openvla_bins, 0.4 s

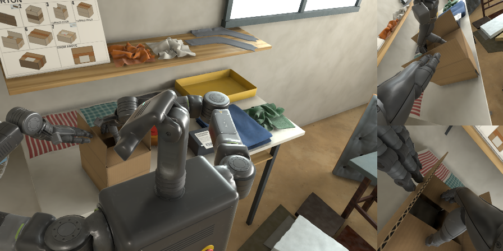R -298 52 1223, -10 80 60, -63 -51 58, 96, tips 15 -10 123, 21 106 124, 4 107 126, -12 107 122, -28 104 102. L -408 98 1071, -9 79 61, -53 47 -70, 29, tips 55 -104 74, 27 -143 96, 3 -153 102, -18 -145 97, -40 -123 85. Base. Camera 1805, 10 -80 -60

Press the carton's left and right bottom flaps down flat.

128 128 128 128 128 128 255 128 129 129 128 128 128 129 127 128 128 128 128 128 128 128 142 130 143 126 128 129 79 128 128 128 128 128 128 129 129 128 128 128 128 128 128 128 128 128 128
